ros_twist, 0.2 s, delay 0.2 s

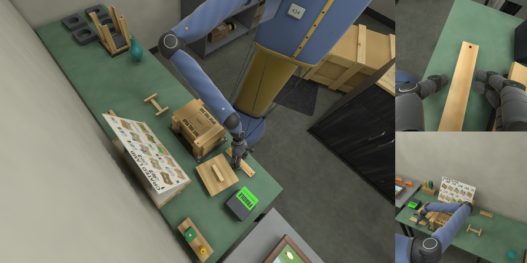R 704 71 27, 17 43 -89, 98 -17 10, 61, tips 0 -42 176, 15 41 178, -15 41 178. Base. Camera 1121 -84 1059, -40 -15 -90, -47 88 6

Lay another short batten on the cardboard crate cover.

twist: {linear: {x: 0.000, y: 0.000, z: 0.000}, angular: {x: 0.00, y: 0.00, z: 0.00}}
gripper: {position: 0.044}
thumb: {thumb_x: 0.000, thumb_y: -0.005, thumb_z: -0.004}
index: {index_x: 0.000, index_y: 0.009, index_z: -0.002}
middle: {middle_x: 0.000, middle_y: 0.007, middle_z: -0.002}
cmd_vel: {linear: {x: 0.000, y: 0.000}, angular: {z: 0.00}}
